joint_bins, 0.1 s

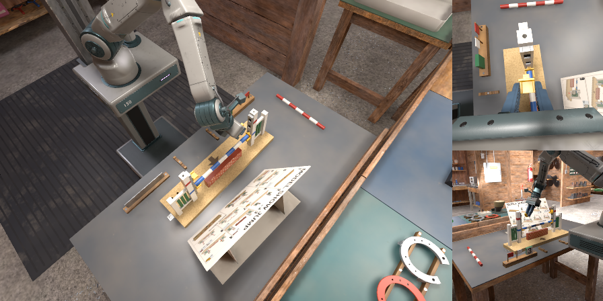R joints -30 49 -40 99 -109 -65 46, 610 127 977, 2 50 -87, 100 -5 0, 25. Torso joints 609. Base. Camera 933 -243 1686, -36 34 -87, 73 69 -3

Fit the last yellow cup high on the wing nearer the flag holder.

127 129 129 126 127 128 128 0 128 128 128 128
